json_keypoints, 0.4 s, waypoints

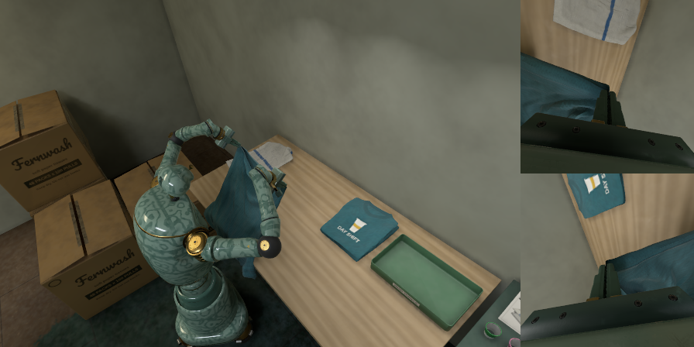R 546 -213 387, 61 14 -78, -79 0 -61, 2. L 546 215 384, 60 -13 -78, 79 0 61, 3. Base. Camera 1 -1111 1428, 33 67 -67, 82 -55 -14
{"right": {"points": [473.0, -229.8, 480.5, 554.4, -212.6, 393.3, 537.1, -212.6, 379.9]}, "left": {"points": [473.7, 231.3, 478.4, 555.4, 215.3, 391.3, 537.2, 215.3, 377.2]}, "base": [0.0, 0.0, 0.000]}

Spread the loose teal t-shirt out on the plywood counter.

{"right": {"points": [488.4, -230.5, 472.1, 569.0, -213.3, 384.3, 553.2, -213.4, 372.1]}, "left": {"points": [489.0, 230.6, 470.0, 569.5, 214.6, 381.9, 553.7, 214.6, 369.7]}, "base": [0.1, 0.0, 0.000]}
